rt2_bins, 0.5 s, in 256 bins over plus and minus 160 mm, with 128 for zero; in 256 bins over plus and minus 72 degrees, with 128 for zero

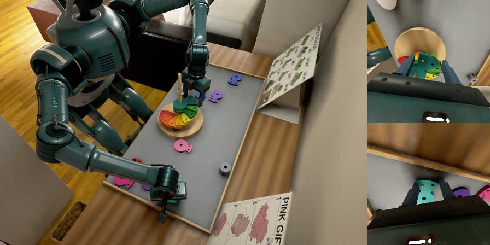R 534 -348 762, -7 13 -99, -87 -48 0, 49. L 451 25 870, -4 -11 -99, 96 -28 0, 67. Base. Camera 714 -606 1564, -27 57 -78, 90 43 -1

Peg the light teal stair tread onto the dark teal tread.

0 127 131 145 128 128 128 164 131 141 140 128 128 126 99 128 128 128
